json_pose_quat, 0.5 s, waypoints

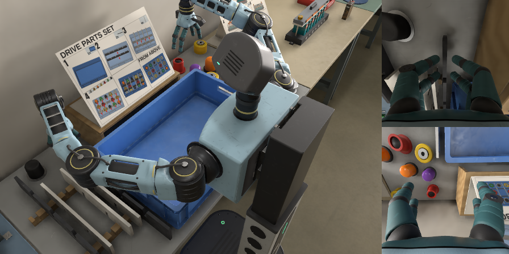R 546 -343 259, 0 0 -100, 0 100 0, 112, tips 19 -66 131, 19 66 131, -19 66 131, -19 -66 131. L 608 285 100, 0 0 -100, 0 -100 0, 21, tips 19 19 130, 19 -18 130, -19 -18 130, -19 18 130. Base. Camera -235 597 1021, 43 -53 -73, -78 -63 0
{"right": {"position": [0.546, -0.343, 0.259], "rotation": [0.001, 0.000, -1.000, 0.000], "gripper": 0.112, "thumb": [0.019, -0.066, 0.131], "index": [0.019, 0.066, 0.131], "middle": [-0.019, 0.066, 0.131], "ring": [-0.019, -0.066, 0.131]}, "left": {"position": [0.608, 0.285, 0.100], "rotation": [0.001, -1.000, -0.002, 0.001], "gripper": 0.021, "thumb": [0.019, 0.019, 0.130], "index": [0.019, -0.018, 0.130], "middle": [-0.019, -0.018, 0.130], "ring": [-0.019, 0.018, 0.130]}, "base": [0.000, 0.000, 0.000]}

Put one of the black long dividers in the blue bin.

{"left": {"position": [0.608, 0.284, 0.059], "gripper": 0.027, "thumb": [0.019, 0.022, 0.131], "index": [0.019, -0.022, 0.131], "middle": [-0.019, -0.022, 0.131], "ring": [-0.019, 0.022, 0.131]}}
